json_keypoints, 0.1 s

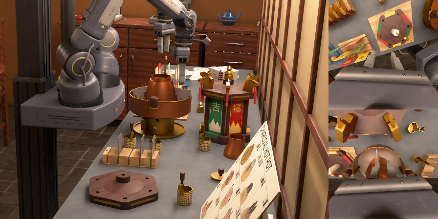R 405 20 225, 0 0 -100, 7 -100 0, 20. L 284 402 263, 0 0 -100, -41 -91 0, 44. Base. Camera 560 -1842 651, -11 95 -28, 99 13 4
{"right": {"points": [404.9, 20.5, 345.2, 404.0, 40.6, 225.2, 406.8, 0.3, 225.2]}, "left": {"points": [284.3, 402.8, 383.5, 271.3, 373.2, 263.6, 297.7, 431.5, 263.4]}, "base": [0.0, 0.0, 0.000]}

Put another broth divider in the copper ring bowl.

{"right": {"points": [390.0, -29.3, 341.6, 384.5, -10.0, 221.6, 396.3, -48.7, 221.6]}, "left": {"points": [284.6, 409.4, 380.5, 271.7, 380.5, 260.5, 298.1, 438.8, 260.6]}, "base": [0.0, -0.1, 0.000]}
